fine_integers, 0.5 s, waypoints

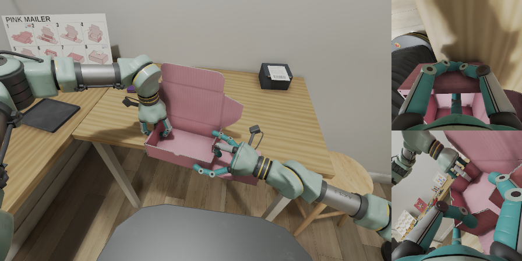R 443 31 892, 35 94 -3, 15 -9 -98, 97, tips 0 27 98, 65 32 146, -60 35 147. L 524 209 827, 2 0 -100, 95 31 1, 2, tips 0 4 144, 6 -3 142, -13 -9 142. Base. Head 8 48. Camera 98 12 1339, 66 9 -74, 14 -99 0
44280,3055,89177,-16100,1461,-4153,9672,0,2703,9802,6515,3160,14562,-6033,3477,14658,52401,20885,82705,18330,25341,109,209,0,441,14399,552,-334,14221,-1342,-920,14199,0,0,0,1404,8395

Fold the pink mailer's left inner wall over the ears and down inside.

44517,2967,88415,-16127,1754,-3858,10007,0,2738,9905,6309,4554,14606,-6026,3460,14657,52260,20676,81150,18496,25401,40,3088,0,2470,14663,2055,-1194,14688,-2080,-1208,14698,-3,-11,-7,1411,8393
